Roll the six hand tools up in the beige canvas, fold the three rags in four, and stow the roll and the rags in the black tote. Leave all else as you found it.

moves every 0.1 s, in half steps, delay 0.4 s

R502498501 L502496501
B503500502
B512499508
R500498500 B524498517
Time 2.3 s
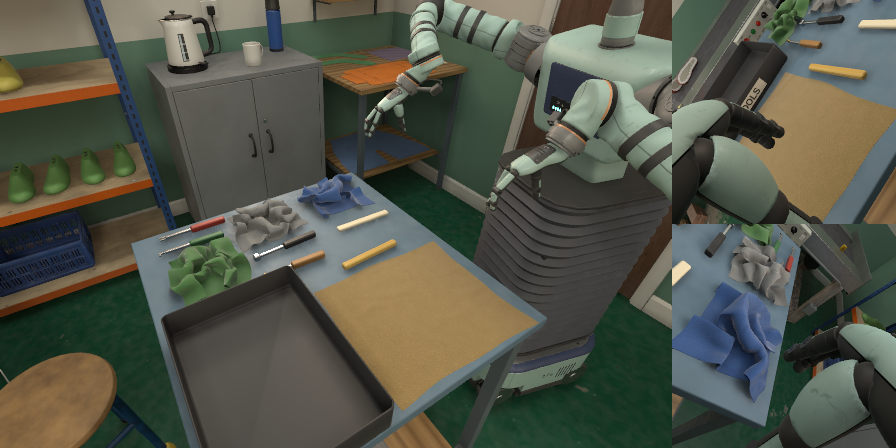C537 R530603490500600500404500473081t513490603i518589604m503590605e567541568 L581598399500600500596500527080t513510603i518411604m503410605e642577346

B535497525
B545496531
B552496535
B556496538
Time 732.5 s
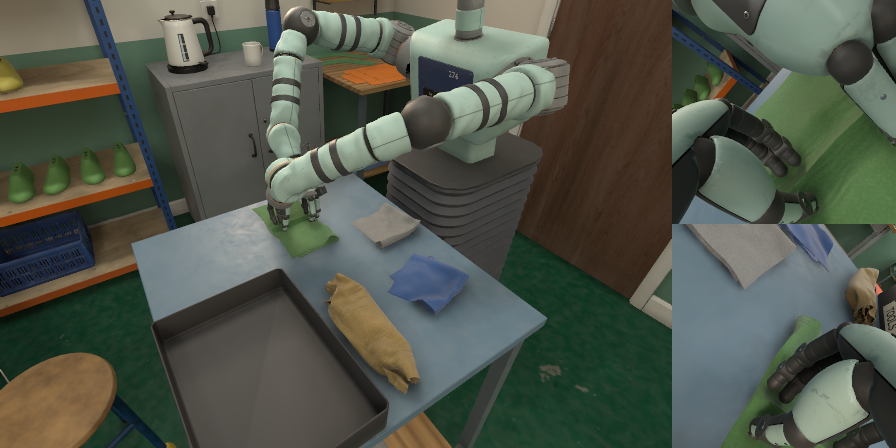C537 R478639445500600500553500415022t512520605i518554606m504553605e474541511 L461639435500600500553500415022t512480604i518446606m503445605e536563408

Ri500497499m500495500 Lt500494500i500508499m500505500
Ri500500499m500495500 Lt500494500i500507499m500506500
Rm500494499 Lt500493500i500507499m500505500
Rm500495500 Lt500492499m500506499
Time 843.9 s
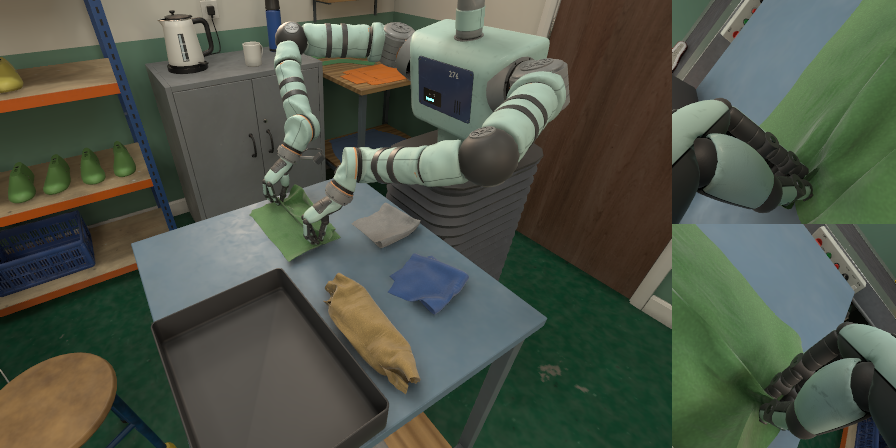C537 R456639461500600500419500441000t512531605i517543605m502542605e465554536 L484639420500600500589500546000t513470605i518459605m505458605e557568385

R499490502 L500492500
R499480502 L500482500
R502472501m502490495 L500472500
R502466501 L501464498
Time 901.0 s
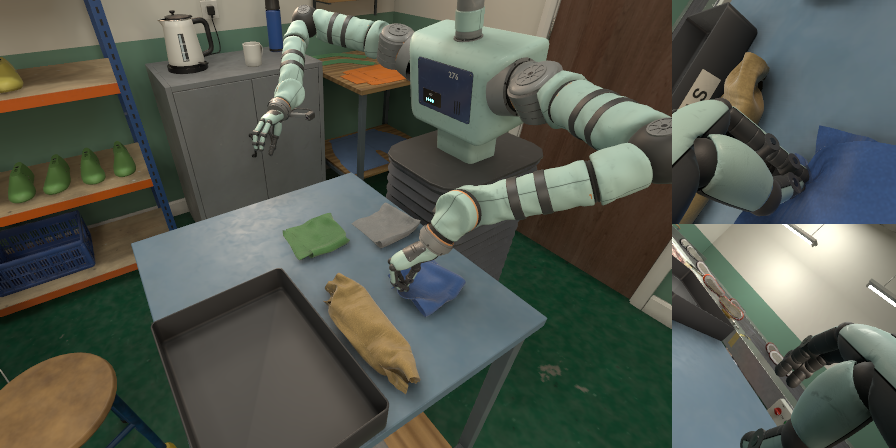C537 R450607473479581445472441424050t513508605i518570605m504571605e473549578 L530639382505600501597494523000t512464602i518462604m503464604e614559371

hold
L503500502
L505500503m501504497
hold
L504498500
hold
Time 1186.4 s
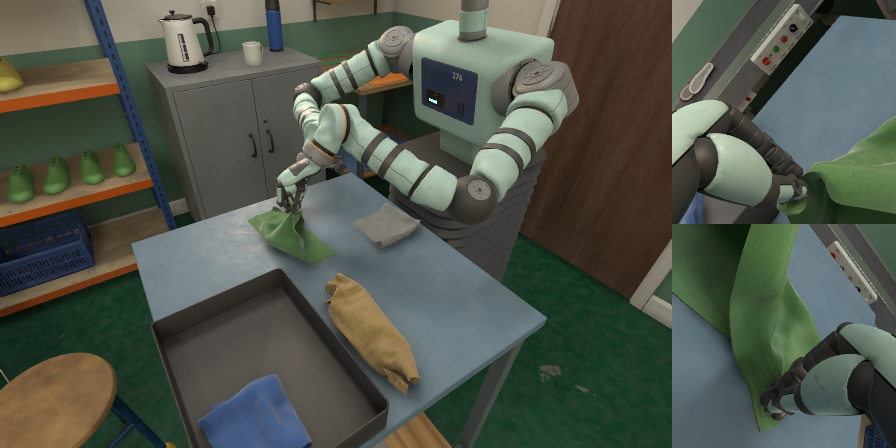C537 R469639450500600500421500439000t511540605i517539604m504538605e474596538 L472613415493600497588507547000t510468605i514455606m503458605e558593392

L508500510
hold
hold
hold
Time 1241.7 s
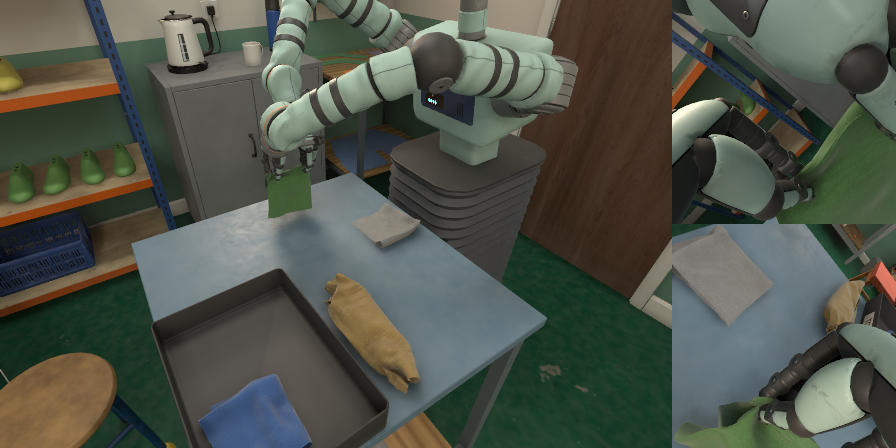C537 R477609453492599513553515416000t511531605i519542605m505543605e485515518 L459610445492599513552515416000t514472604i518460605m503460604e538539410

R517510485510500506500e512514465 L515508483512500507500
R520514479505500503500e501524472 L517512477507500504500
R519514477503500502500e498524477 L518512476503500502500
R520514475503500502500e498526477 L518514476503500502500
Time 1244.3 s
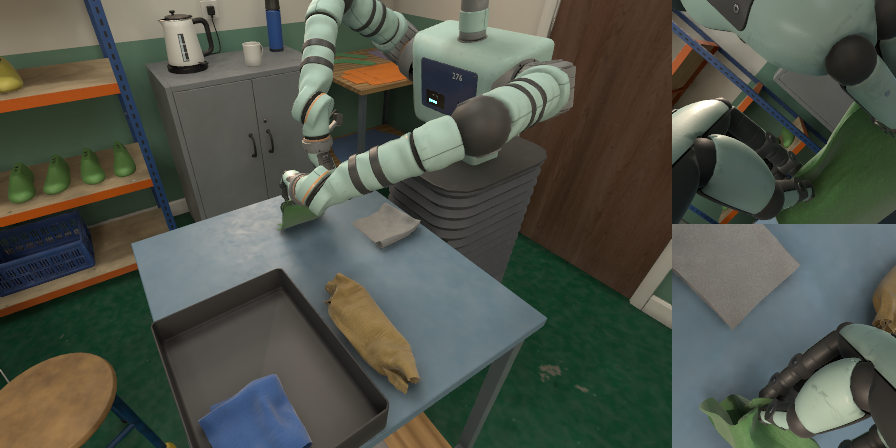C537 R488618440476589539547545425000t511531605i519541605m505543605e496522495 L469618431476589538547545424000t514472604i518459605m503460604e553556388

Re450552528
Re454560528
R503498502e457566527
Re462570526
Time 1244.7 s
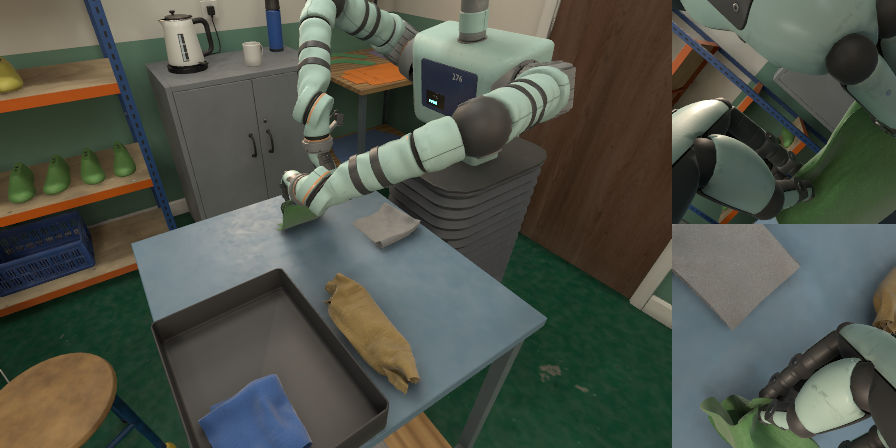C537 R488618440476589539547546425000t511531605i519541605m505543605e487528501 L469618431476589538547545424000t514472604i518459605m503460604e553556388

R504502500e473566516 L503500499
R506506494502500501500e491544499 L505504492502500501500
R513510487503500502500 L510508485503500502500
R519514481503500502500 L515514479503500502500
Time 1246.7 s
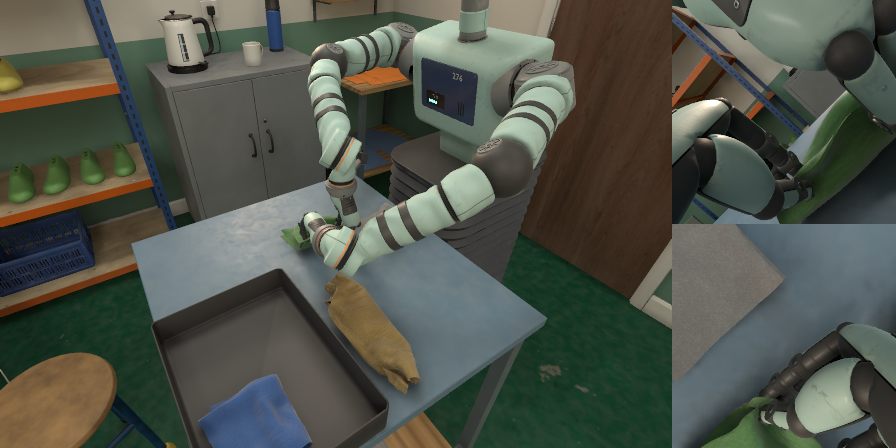C537 R499633422470583548544556430000t511531605i519541605m505543605e493558485 L481633413471583547544556429000t514472604i518459605m503460604e562571381

R505500503
hold
hold
hold
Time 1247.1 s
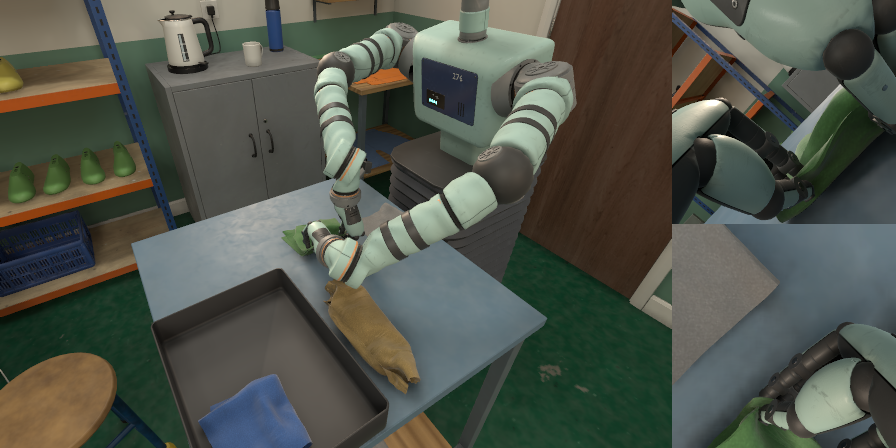C537 R500636419470583548544556430000t511531605i519541605m505543605e497561482 L482637411471583548544556429000t514472604i518459605m503460604e563573381

R503494502t504525488i497486493m499493496
R503492502t503511495i499499498m499503498
R502490504t502493499i499515501m498513500
R502490504t502487500i500518501m499514500
R502490504t502484501i499518500m499514501
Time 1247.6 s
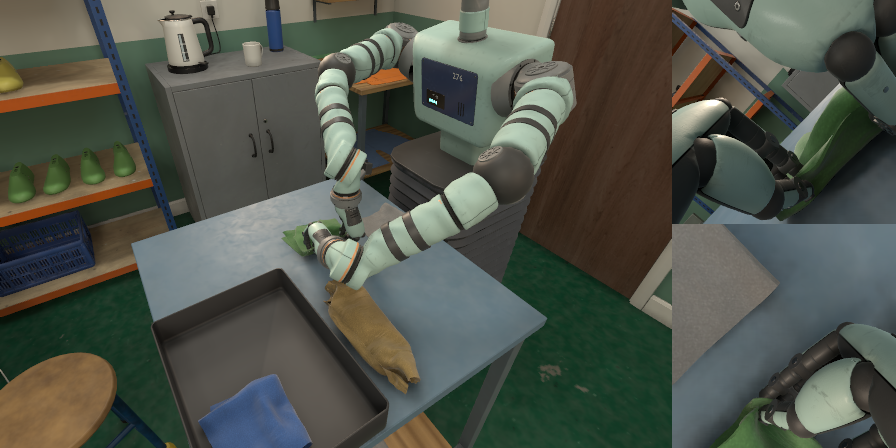C537 R500636419470583548544556430000t511531605i519541605m505543605e497561482 L483637410471583547544556429000t514472604i518459605m503460604e563573381

R501490503t500491500i499509499m500507500
Rt500497500i499502499m500503500
hold
hold
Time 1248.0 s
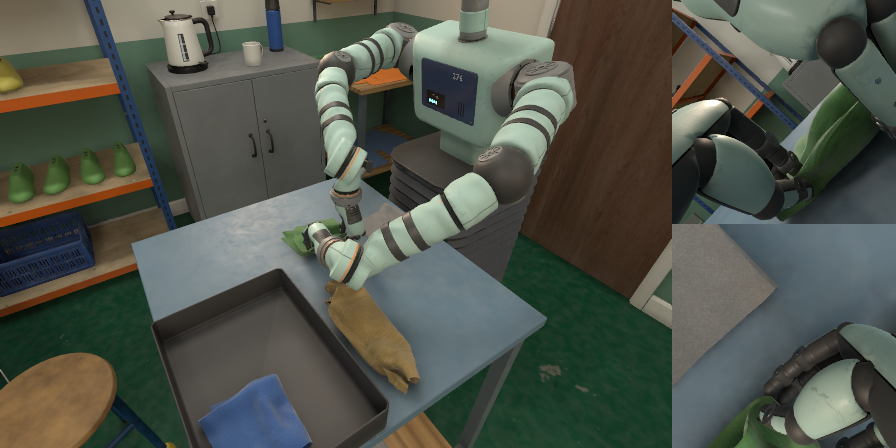C537 R501635419470583548544556430014t513527604i518553606m504554605e497560482 L482637410471583547544556429000t514472604i518459605m503460604e563573381

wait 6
R500496507
hold
hold
hold
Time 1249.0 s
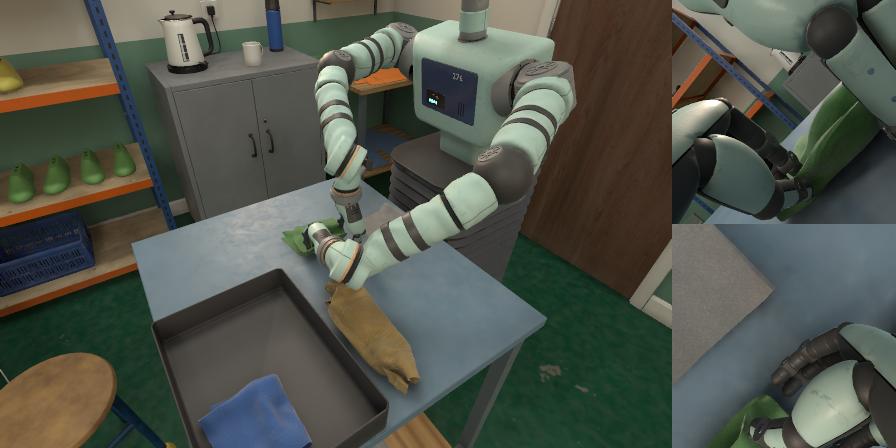C537 R501634419470583548544556430030t513518604i517561605m503561605e497560482 L482637410471583547544556429000t514472604i518459605m503460604e563573381

R505494503497500498500
R510490504493500496500
R511486505493500496500
R511484505492500495500
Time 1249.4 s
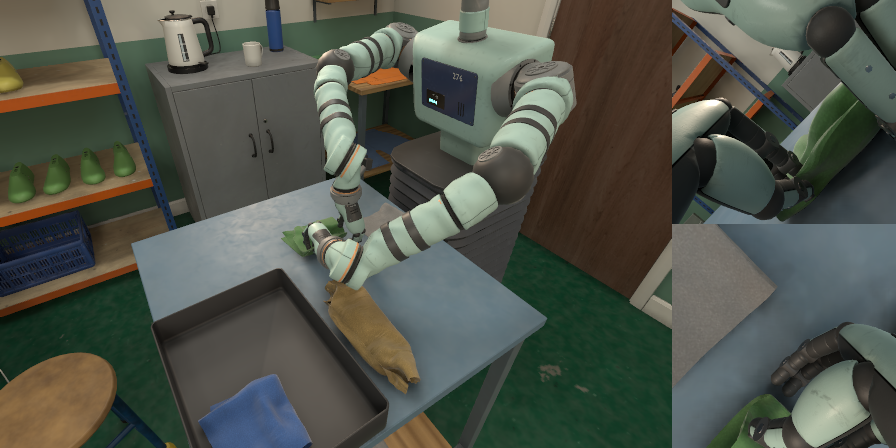C537 R501634419470583548544556430030t513518604i517561605m503561605e496560482 L482637410471583547544556429000t514472604i518459605m503460604e563573381

R511484505492500495500
R511486505492500495500
R511486505490500494500
R511484505490500494500
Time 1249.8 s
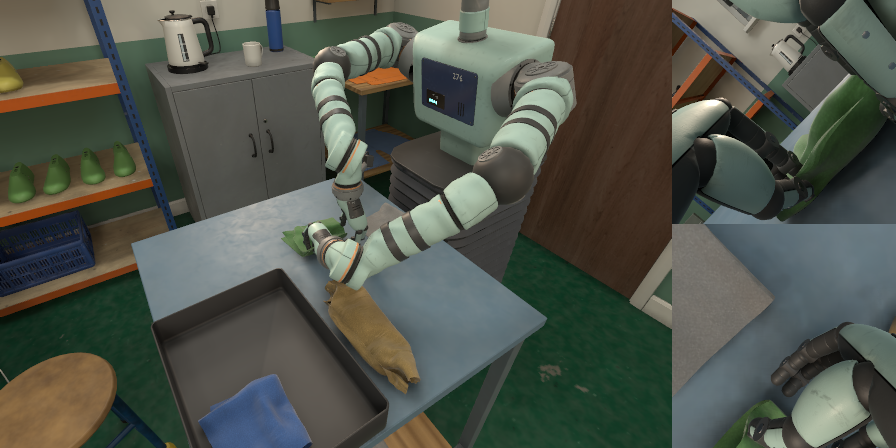C537 R502632419472586544546552428030t513518604i517561605m503561605e494558484 L482637410471583547544556429000t514472604i518459605m503460604e563573381

R511486505493500496500
R510488504495500497500
R505492503
hold
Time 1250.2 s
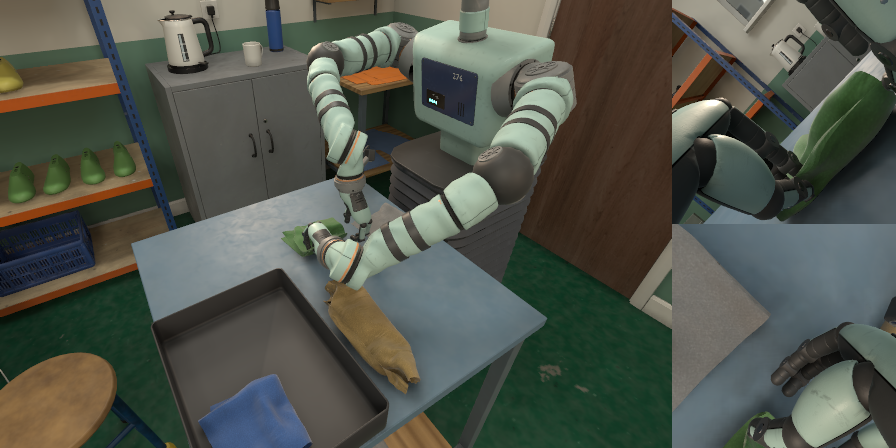C537 R505630419476590537548544424030t513518604i517561605m503561605e490557487 L482637410471583547544556429000t514472604i518459605m503460604e563573381

hold
R499490509495500497500
R499480516492500495500
R500472523489500491500
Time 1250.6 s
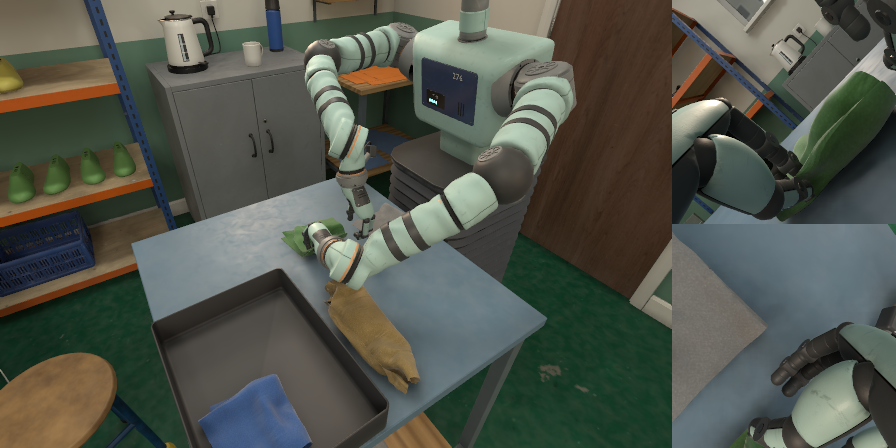C537 R506628419478591535549541423030t513518604i517561605m503561605e488556489 L482637410471583547544556429000t514472604i518459605m503460604e563573381

R499464528484500488500
R498460534481500488500
R496458537480502487500
R491460541478502486500
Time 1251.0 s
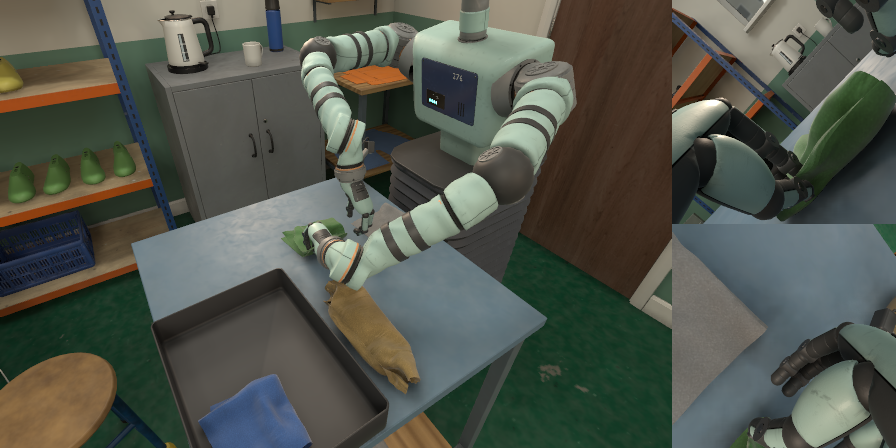C537 R506626421480593531550536421030t513518604i517561605m503561605e486555492 L482637410471583547544556429000t514472604i518459605m503460604e563573381

R488462546478500486500
R485462554476502485500
R482464559476502482500
R480466563474502481500
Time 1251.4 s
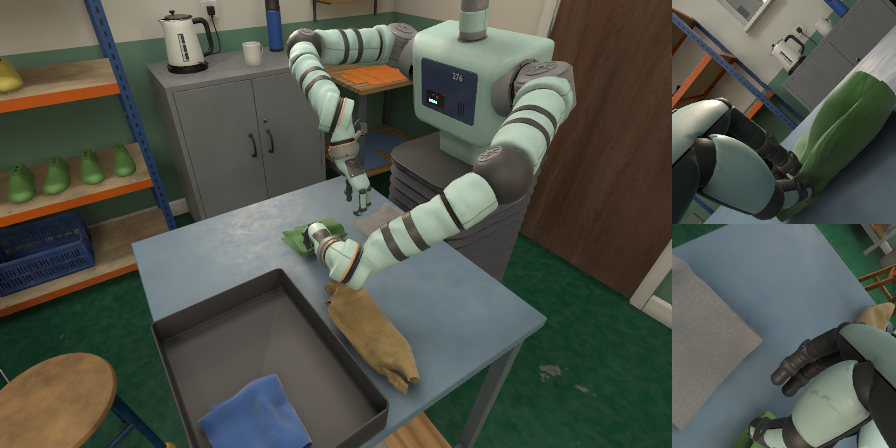C537 R505617429491599514552517416030t513518604i517561605m503561605e474553509 L482637410471583547544556429000t514472604i518459605m503460604e563573381

R477466563473502483500
R475468562475506484500
R476470561476508485500
R475474560477512488500
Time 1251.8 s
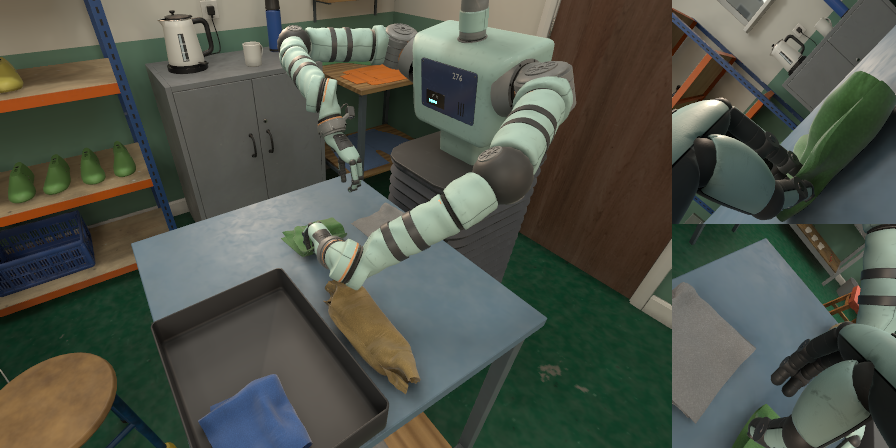C537 R502610439501600497552497414030t513518604i517561605m503561605e468554525 L482637410471583547544556429000t514472604i518459605m503460604e563573381

R473478559478518491500
R472480560478520491500
R472482560479522492500
R471482557479524492500
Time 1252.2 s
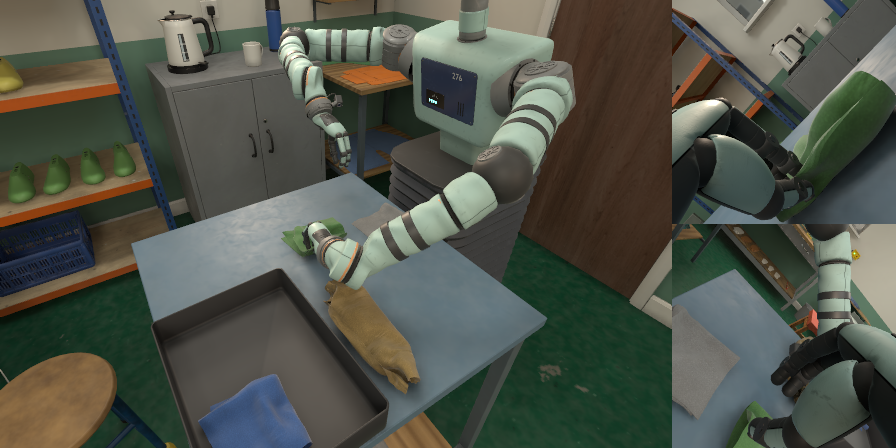C537 R497603452511597477546474415030t513518604i517561605m503561605e466559549 L482637410471583547544556429000t514472604i518459605m503460604e563573381

R472482553481524493500
R474484550485524493500 L502498501
R476486542489526495500
R482488529492522497500
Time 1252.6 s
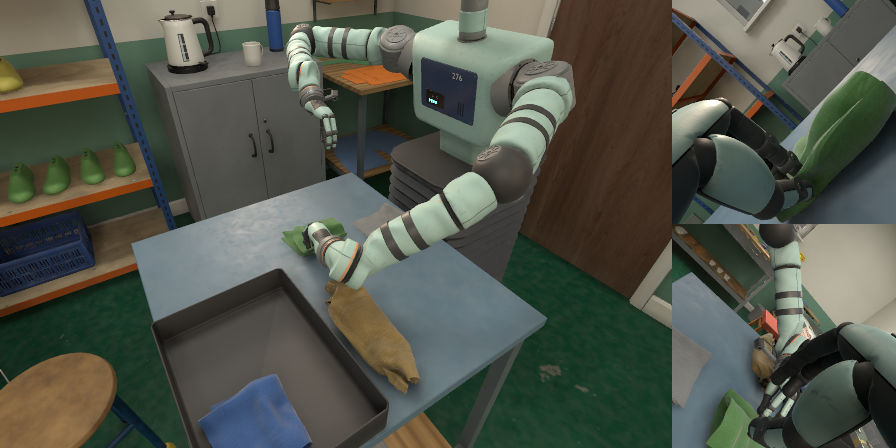C537 R490599465512590459529457415030t513518604i517561605m503561605e471561572 L482637410471583547544556429000t514472604i518459605m503460604e563573381

R488492519496516500500e512464515
R494496510499512502500e505444496 Le496506502
R493494512499514502500e507426488 Le499504502
R487488520496520500500e516424493
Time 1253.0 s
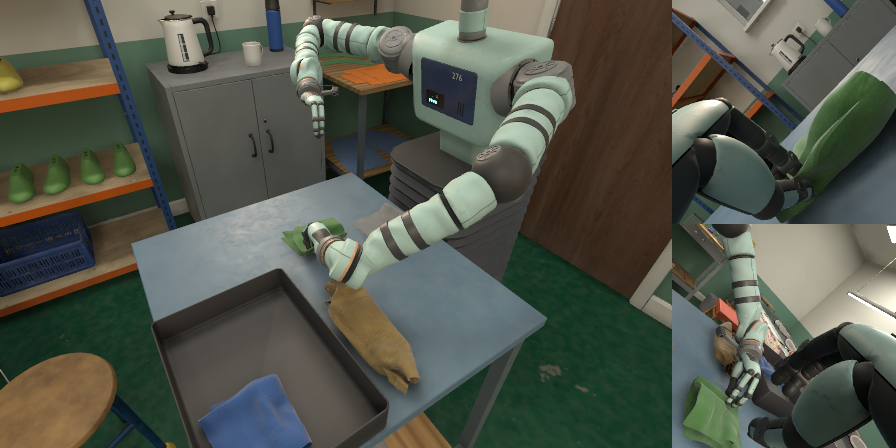C537 R484596474506585447511447416030t513518604i517561605m503561605e480558587 L482637410471583547544556429000t514472604i518459605m503460604e563574381

R480486528496528500500e523442505
R475488532497532501500e524468515
R475490532499532502500e523486519
R480490528500528500500
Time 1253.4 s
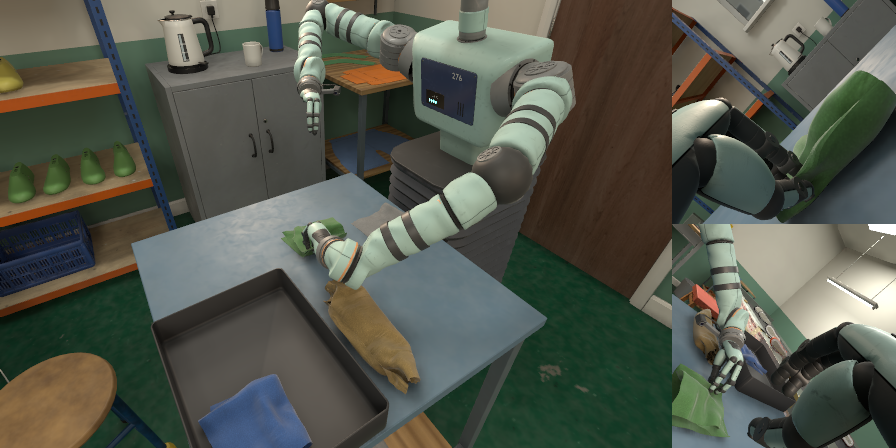C537 R481595478500583445501445417030t513518604i517561605m503561605e483545588 L482637410471583547544556429000t514472604i518459605m503460604e563574381

R483494523498524499500
R489494517498518499500
R494494510500512500500e503492502
R497494505499506502500e499490497
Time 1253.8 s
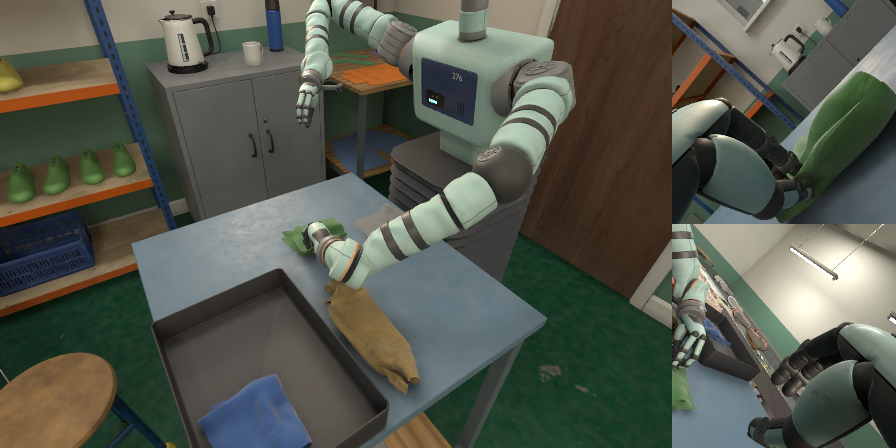C537 R475592484486581444483442420030t513518604i517561605m503561605e489537592 L482637410471583547544556429000t514472604i518459605m503460604e563574381

hold
hold
hold
hold
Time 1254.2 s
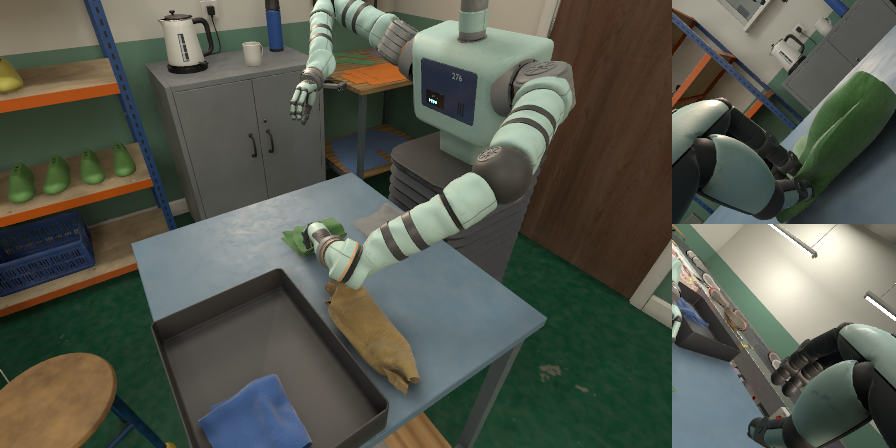C537 R472592487480581445473441424030t513518604i517561605m503561605e492537595 L482637410471583547544556429000t514472604i518459605m503460604e563574381

L501490503
L499482506498500499500
L497474508497500498500
L496470510497500498500e493472500
L497470512497500498500e492472502
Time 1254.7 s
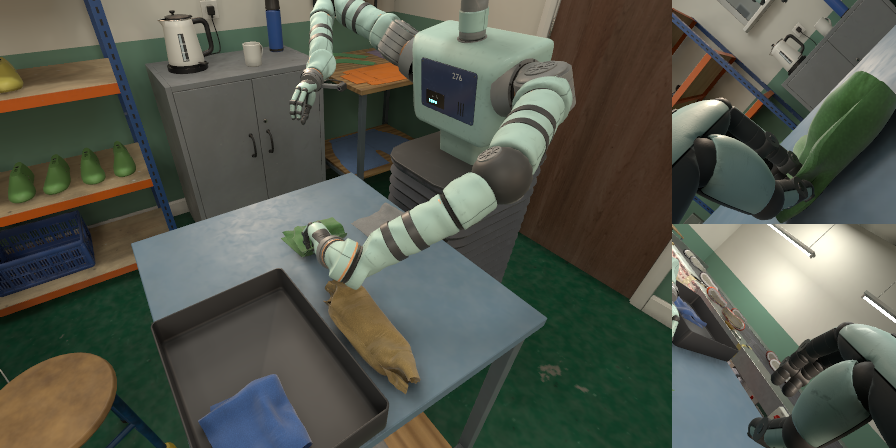C537 R472592487480581445473441424030t513518604i517561605m503561605e492536595 L482637410471583547544556429000t514472604i518459605m503460604e563574381

L495468511497500498500
L495466511497500498500
L498470511497500498500
L497476508
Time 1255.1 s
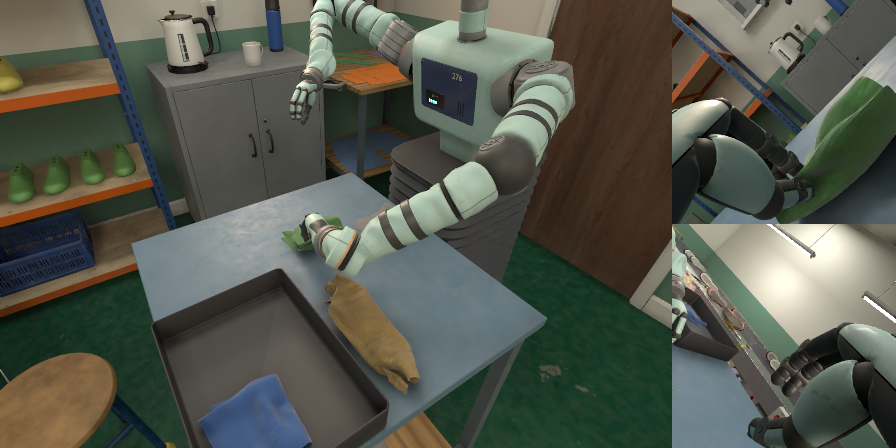C537 R472592487480581445473441424030t513518604i517561605m503561605e492537595 L481631412472585545545553428000t514472604i518459605m503460604e563568380

L499482506498500499500
L500488504
hold
hold
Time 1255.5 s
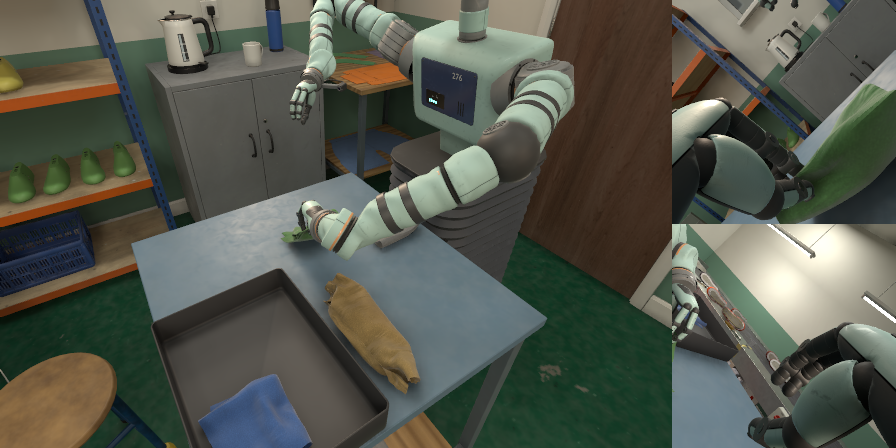C537 R472592487480581445473441424030t513518604i517561605m503561605e492536595 L480625414473586543546551427000t514472604i518459605m503460604e562563380

hold
L501490503
L500480504498500499500
L499472509497498498500
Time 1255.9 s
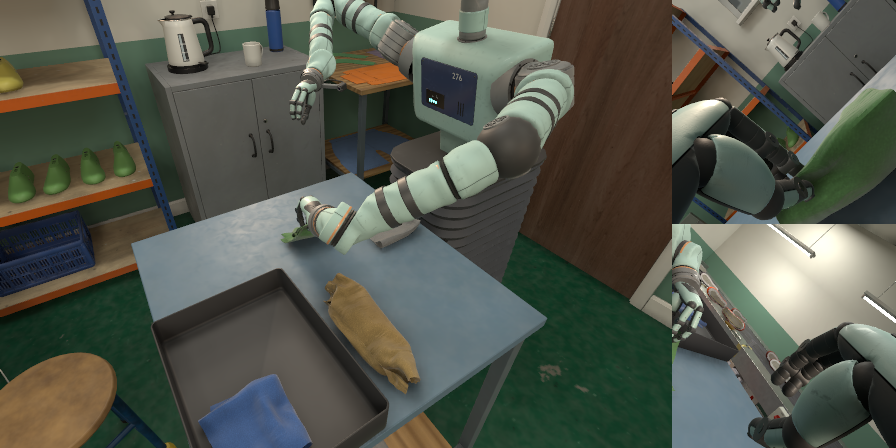C537 R472592487480581445473441424030t513518604i517561605m503561605e492536595 L479624415474587543546550426000t514472604i518459605m503460604e562561380

L497466512
L495462511498498499500
L495462511497498498500
L495462511
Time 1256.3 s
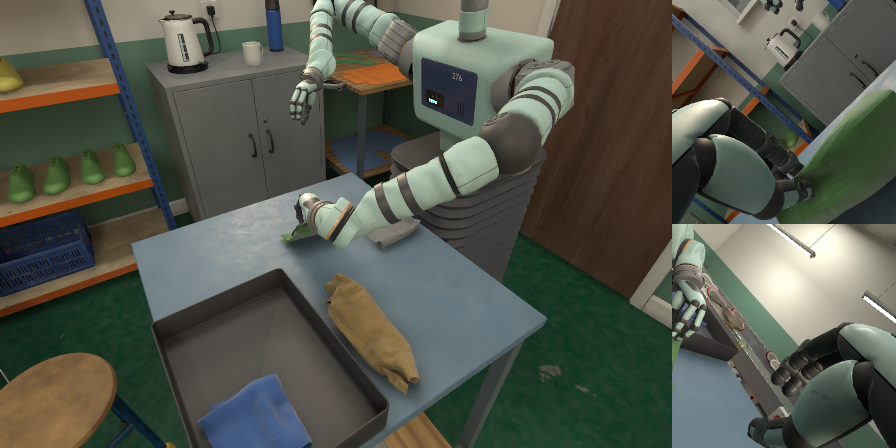C537 R472592487480581445473441424030t513518604i517561605m503561605e492536595 L479622416474587542546549426000t514472604i518459605m503460604e562560380

L495462511497498498500
L497464512497498498500
L498466511
L497472508498500499500
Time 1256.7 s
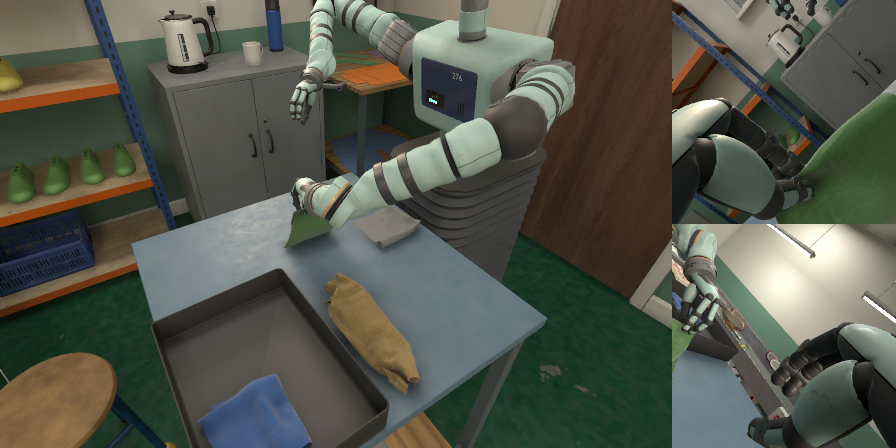C537 R472592487480581445473441424030t513518604i517561605m503561605e492536595 L477614418475588539548547426000t514472604i518459605m503460604e562554380

L499478506
hold
hold
L503496499500498500500
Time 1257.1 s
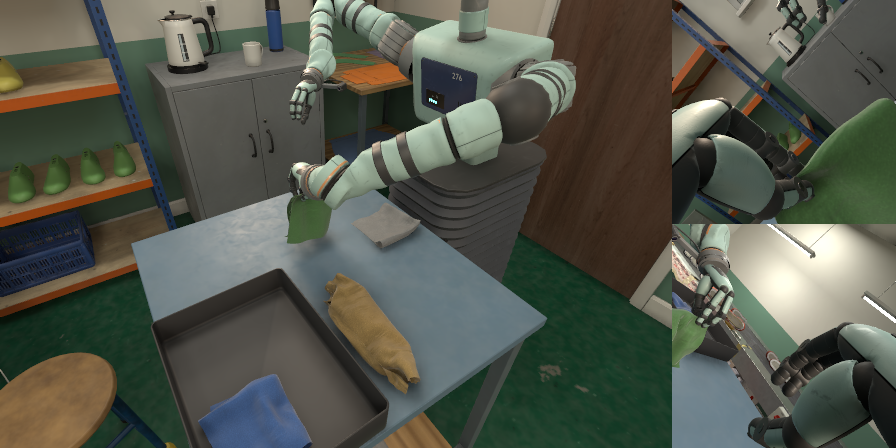C537 R472592487480581445473441424030t513518604i517561605m503561605e492536595 L476607420476589537550545426000t514472604i518459605m503460604e562548381

hold
hold
hold
hold
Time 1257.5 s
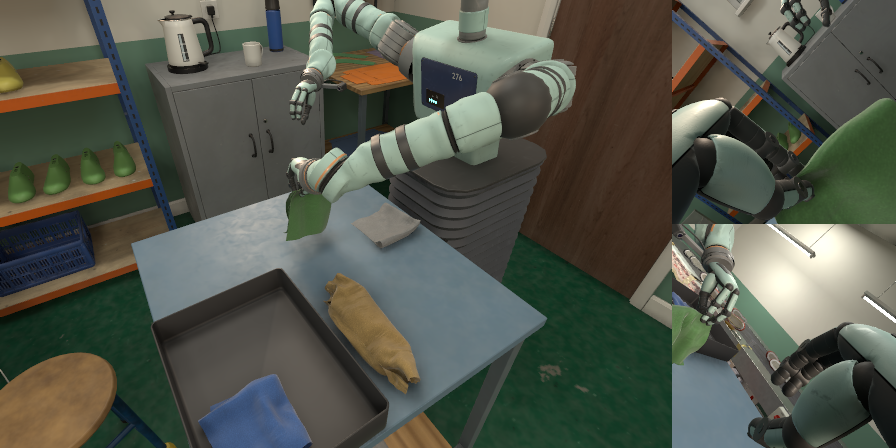C537 R472592487480581445473441424030t513518604i517561605m503561605e492536595 L476605421476590537550544425000t514472604i518459605m503460604e562546382

hold
hold
hold
hold
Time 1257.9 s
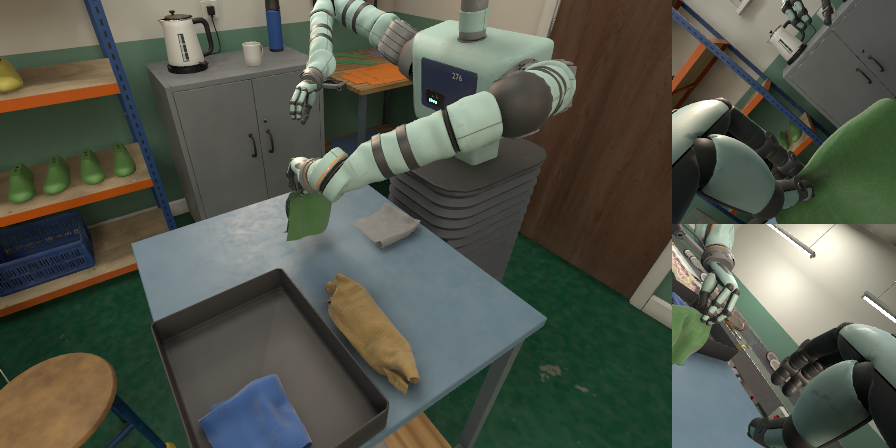C537 R472592487480581445473441424030t513518604i517561605m503561605e492536595 L476605421476590537550544426000t514472604i518459605m503460604e562546382

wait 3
L503494499499496502500
L505488496499490502500
L506482494502484501500
L507478493502480501500
L508476491501478503500
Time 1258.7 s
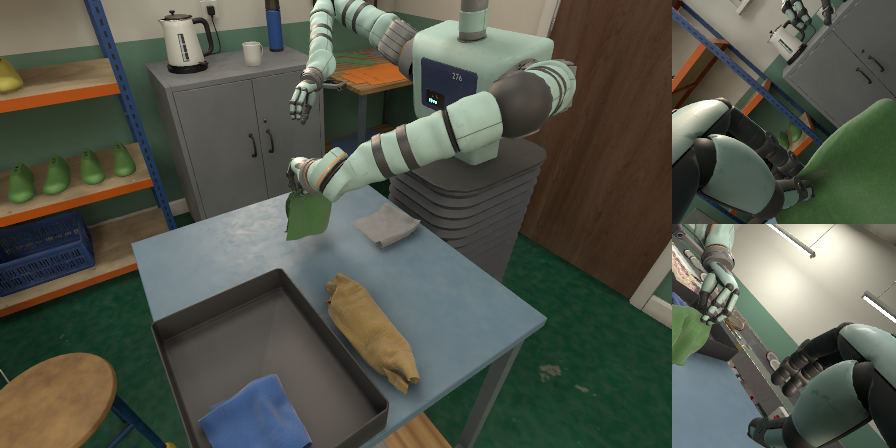C537 R472592487480581445473441424030t513518604i517561605m503561605e492536595 L476605421476590537550544426000t514472604i518459605m503460604e562546382

L509474489502476504500
L509472489502474504500
L508474491503474502500
L508474491503474502500
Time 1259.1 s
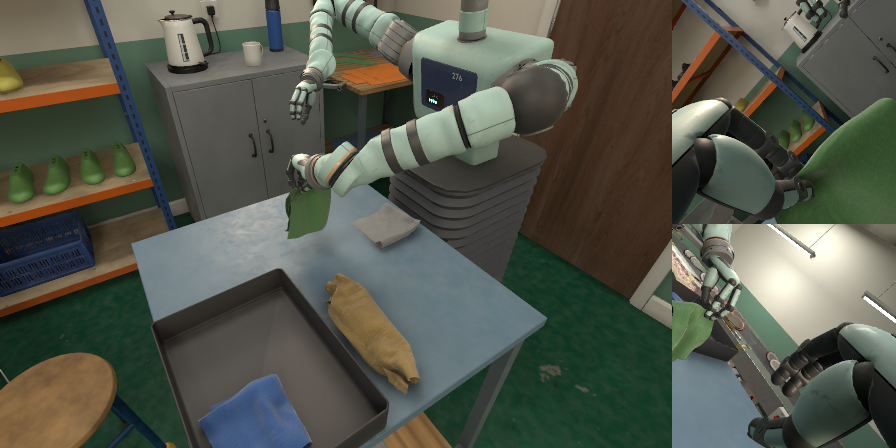C537 R472592487480581445473441424030t513518604i517561605m503561605e492536595 L476602420471589534558545432000t514472604i518459605m503460604e566543380

L508474491501474503500
L508476491501474503500
L506476490502474504500
L505478489502474504500
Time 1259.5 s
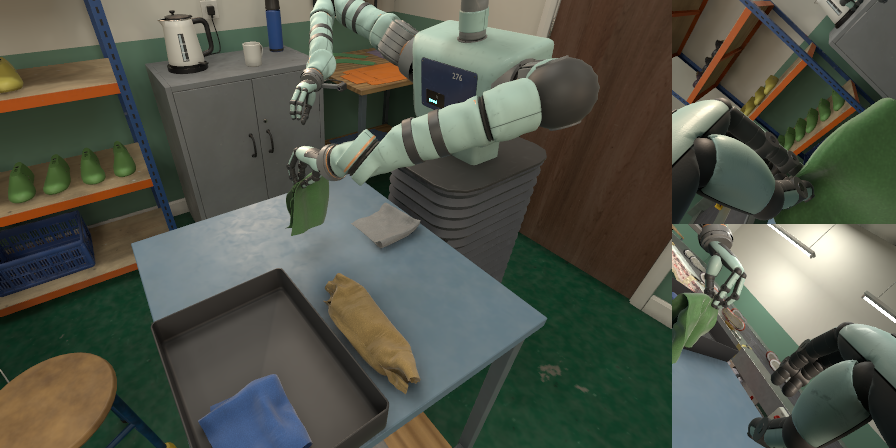C537 R472592487480581445473441424030t513518604i517561605m503561605e492536595 L477597417463588529569547445000t514472604i518459605m503460605e574540377

L505482489501474503500
L505486489501474503500
L503490488501476503500
L501490487500476504500
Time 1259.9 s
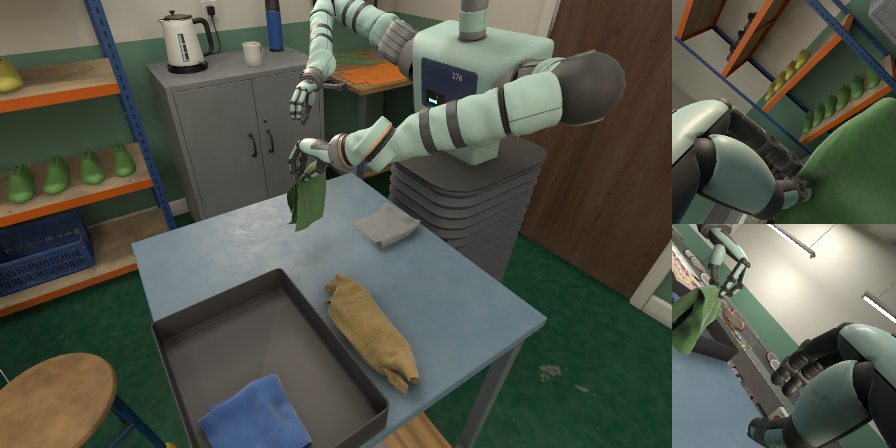C537 R472592487480581445473441424030t513518604i517561605m503561605e492536595 L478592415456587522578549461000t514472604i518459605m503460605e580538375

L502492489500474504500
L502492489500474504500
L501492487501474503500
L500492488501474503500
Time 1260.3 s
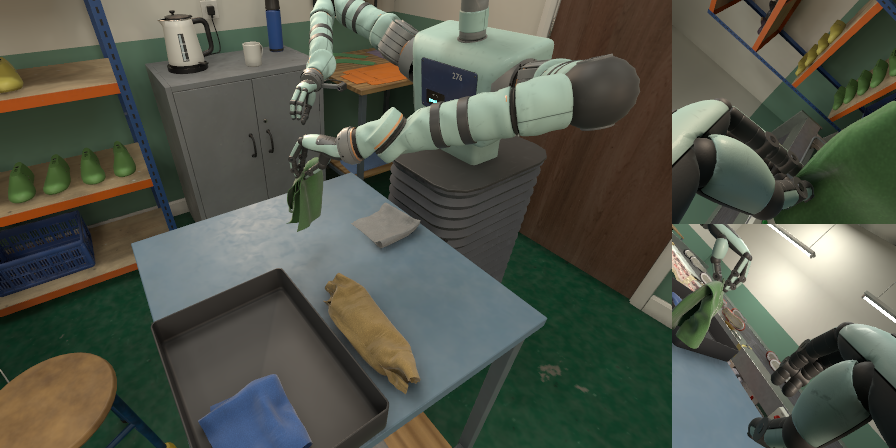C537 R472592487480581445473441424030t513518604i517561605m503561605e492536595 L478590412451586513583551477000t514472604i518459605m503460605e583539374

L500492488500474504500
L500492488498474503500
L500492488498474503500
L502494489500474504500
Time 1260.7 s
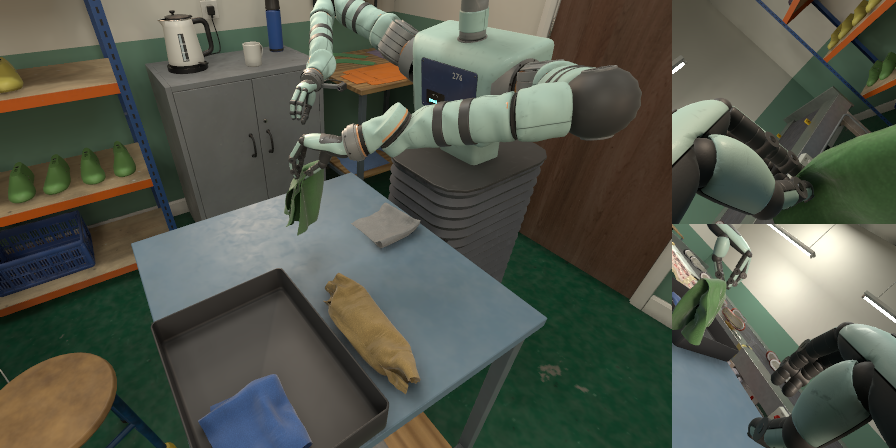C537 R472592487480581445473441424030t513518604i517561605m503561605e492536595 L478588408447585502584553496000t514472604i518460605m503460605e584543373

L502494489501474503500
L500492488501474503500
L500490488500474504500
L500492488498476503500
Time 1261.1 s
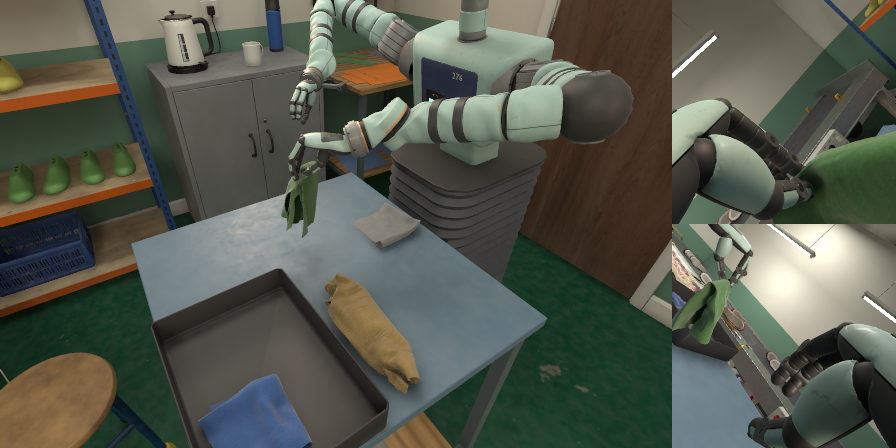C537 R472592487480581445473441424030t513518604i517561605m503561605e492536595 L478587405445583492583555510000t514472604i518460605m503460605e582544373

L502492489499478502500
L501494494501482503500
L500496496499488502500e484498507
hold
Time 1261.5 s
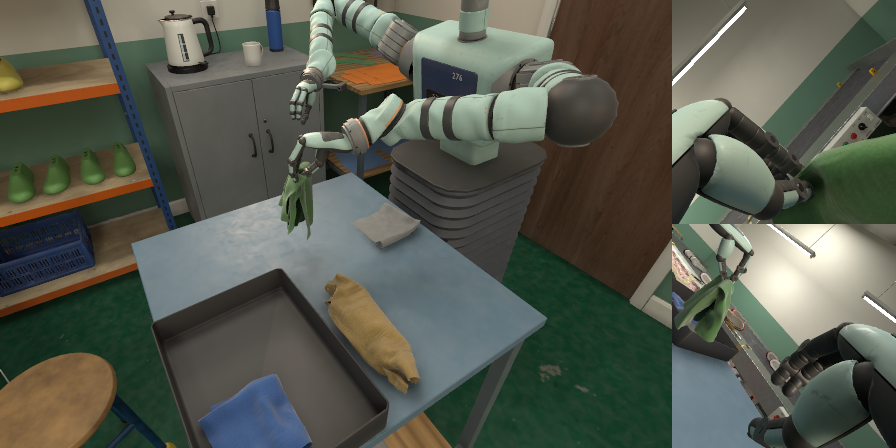C537 R472592487480581445473441424030t513518604i517561605m503561605e492536595 L477586402446582481577557526000t514472604i518460605m503460605e578545374

L503496499
hold
hold
hold
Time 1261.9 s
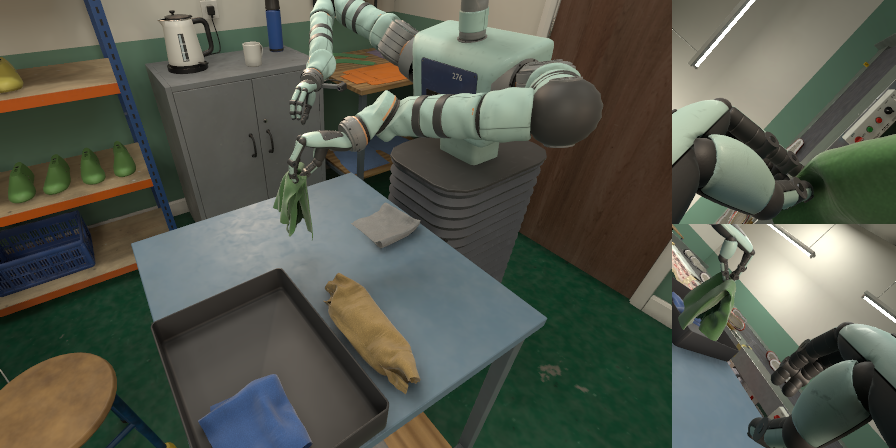C537 R472592487480581445473441424030t513518604i517561605m503561605e492536595 L477586400448581474573559536000t514472604i518460605m503460605e575546375

B500502500
B500512500
B501527500
B501541500
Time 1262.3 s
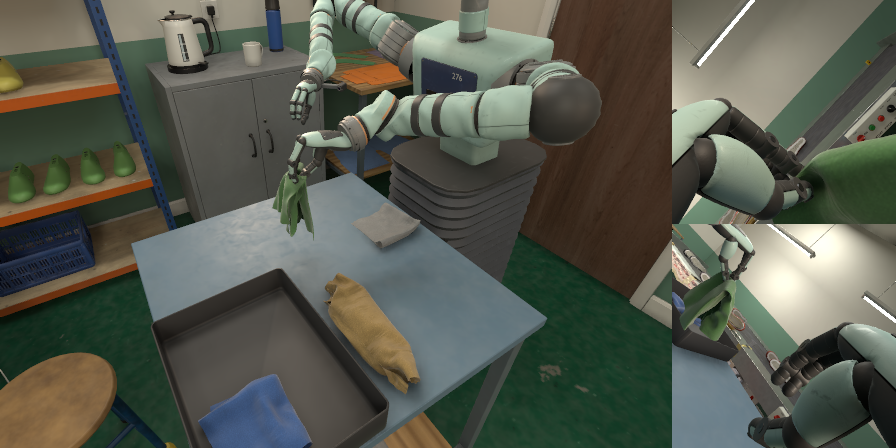C537 R472592487480581445473441424030t513518604i517561605m503561605e492536595 L477585400448581473572559536000t514472604i518460605m503460605e574545375

B501549500
B501550500
R503494502 B501544500
L494494513500500500500 B501532500
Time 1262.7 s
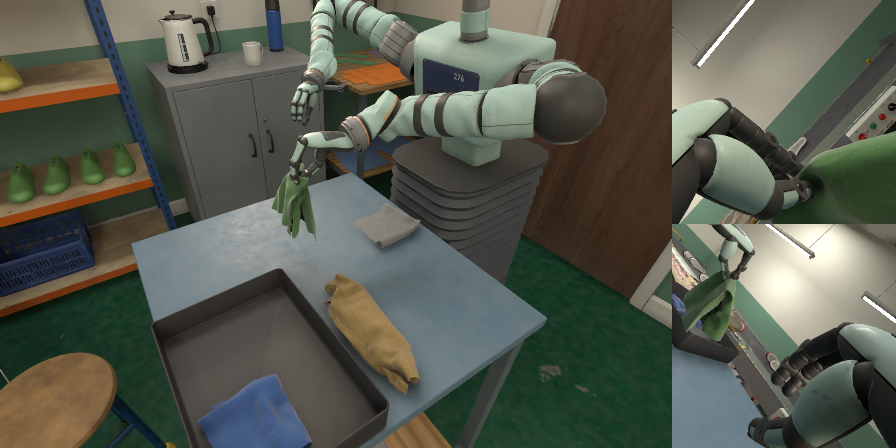C537 R474592484480580444473440424030t513518604i517561605m503561605e494536590 L479585397448581473573559536000t514472604i518460605m503460605e578545370

L493494515 B501517500
B504508500
B512512500
B520520500
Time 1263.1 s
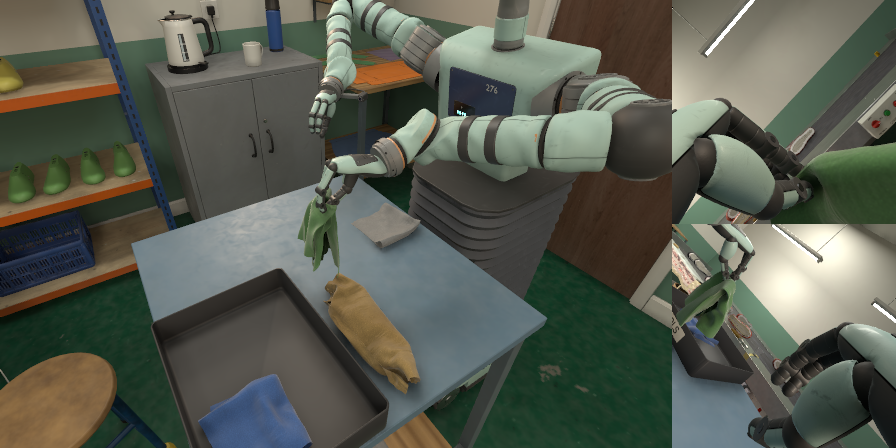C537 R487591463480581445473441423030t513518604i517561605m503561605e505536572 L492586375448581474572559537000t514472604i518460605m503460605e588545352

B521521500
B514514500
hold
hold
